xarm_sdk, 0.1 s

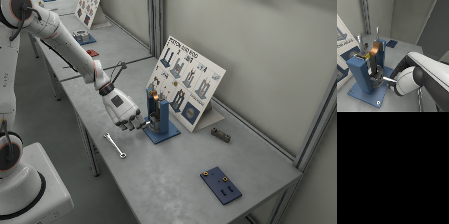R 560 90 56, 42 -6 -90, -12 -99 1, 0, tips 22 52 175, 22 83 177, 9 64 89, -14 61 80, -31 59 72. Base. Camera 127 -633 778, 49 62 -62, 78 -62 0
arm.set_servo_cartesian([559.8, 90.4, 56.1, 179.5, -25.2, -6.6])
arm.set_gripper_position(3)
arm.move_thumb(21.5, 52.1, 175.5)
arm.move_index(22.5, 83.4, 177.4)
arm.move_middle(9.2, 64.4, 89.0)
arm.move_ring(-14.1, 60.7, 79.8)
arm.move_little(-31.0, 59.3, 72.2)
base.move(0.0, 0.0, 0.0)

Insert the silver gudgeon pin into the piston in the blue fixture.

arm.set_servo_cartesian([563.4, 88.4, 57.2, 179.8, -24.7, -7.0])
arm.set_gripper_position(0)
arm.move_thumb(26.5, 87.2, 160.4)
arm.move_index(29.5, 46.8, 160.0)
arm.move_middle(9.2, 64.4, 88.8)
arm.move_ring(-14.8, 60.4, 80.2)
arm.move_little(-30.2, 58.9, 72.7)
